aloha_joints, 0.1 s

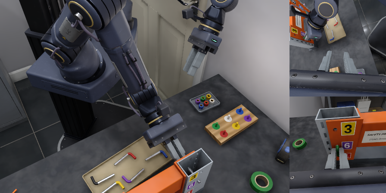R joints 10 38 -8 127 28 -59 160, 495 -391 120, 70 -53 -47, -60 -80 1, 7. L joints -30 47 -1 81 25 58 44, 444 -143 228, -22 -58 -78, -50 76 -42, 29. Torso joints 535. Camera 520 -758 792, -22 62 -75, 94 33 -1
[-0.521, 0.824, -0.017, 1.413, 0.439, 1.008, 0.761, 0.26, 0.179, 0.662, -0.143, 2.218, 0.492, -1.035, 2.801, 0.06, 0.535]

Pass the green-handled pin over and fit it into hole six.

[-0.521, 0.825, -0.017, 1.412, 0.439, 1.009, 0.762, 0.26, 0.185, 0.660, -0.145, 2.203, 0.488, -1.019, 2.795, 0.00, 0.535]
